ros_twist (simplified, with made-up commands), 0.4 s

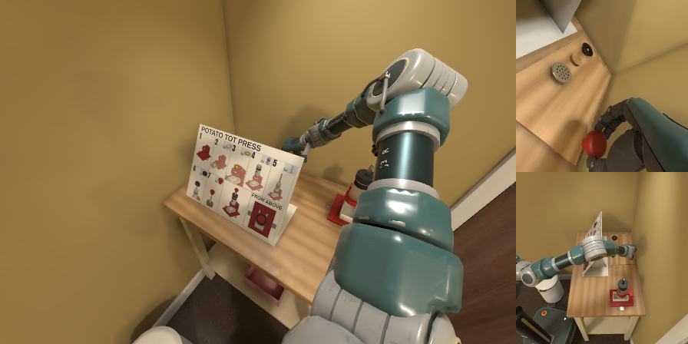R 501 -622 87, 14 -33 -93, 97 25 5, 31, tips 15 21 124, 24 69 125, 6 65 125, -10 42 56, -22 41 51. Base. Camera 116 -64 563, 56 -52 -64, -68 -73 0

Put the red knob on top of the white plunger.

twist: {linear: {x: -0.151, y: 0.012, z: 0.123}, angular: {x: -0.03, y: -0.29, z: -0.25}}
gripper: {position: 0.016}
thumb: {thumb_x: 0.002, thumb_y: 0.015, thumb_z: -0.006}
index: {index_x: 0.000, index_y: -0.007, index_z: -0.002}
middle: {middle_x: 0.001, middle_y: -0.006, middle_z: -0.004}
ring: {ring_x: 0.001, ring_y: 0.004, ring_z: -0.001}
little: {little_x: 0.000, little_y: 0.000, little_z: 0.000}
cmd_vel: {linear: {x: 0.000, y: 0.000}, angular: {z: 0.000}}
